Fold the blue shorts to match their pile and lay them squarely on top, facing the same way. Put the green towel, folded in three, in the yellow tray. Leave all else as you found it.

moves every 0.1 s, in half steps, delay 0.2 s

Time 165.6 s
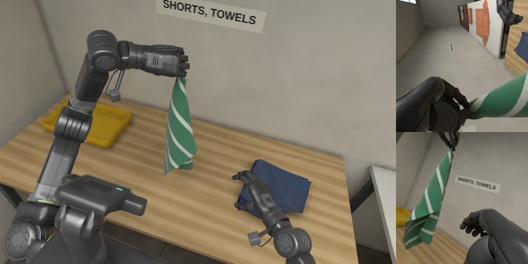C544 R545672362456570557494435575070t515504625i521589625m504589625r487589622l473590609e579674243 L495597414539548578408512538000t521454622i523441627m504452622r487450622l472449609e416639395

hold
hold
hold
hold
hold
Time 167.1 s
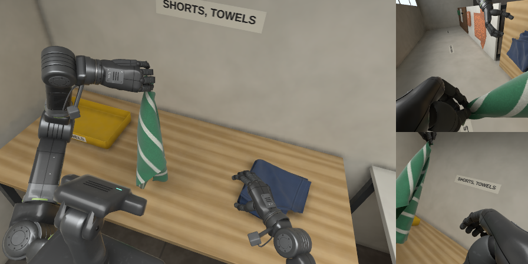C544 R545672362456570557494435575070t515504625i521589625m504589625r487589622l473590609e579674243 L471603402539548578408512539000t521454622i523441627m504452622r487450622l472449609e400646399

L475530502
L482532507
L490540512
L493546517
L494550521
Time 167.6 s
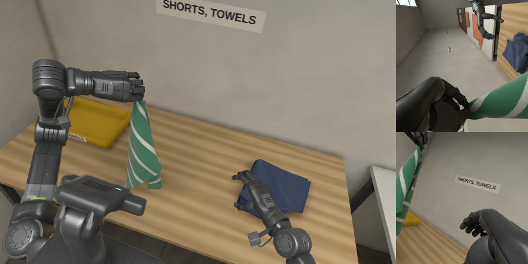C544 R545672362456570557494435575070t515504625i521589625m504589625r487589622l473590609e579674243 L465611402539548578409512539000t521454622i523441627m504452622r487450622l472449609e394653401

L496552524
L496552524
L495552526
L497552528
L498550534
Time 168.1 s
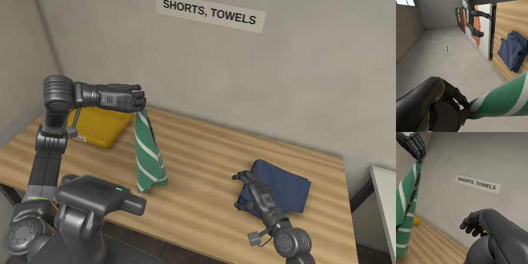C544 R545672362456570557494435575070t515504625i521589625m504589625r487589622l473590609e579674243 L464626409539548578408512539000t521454622i523441627m504452622r487450622l472449609e388668403

L497548538
L498550542
L500552545
L500552547
L501552551
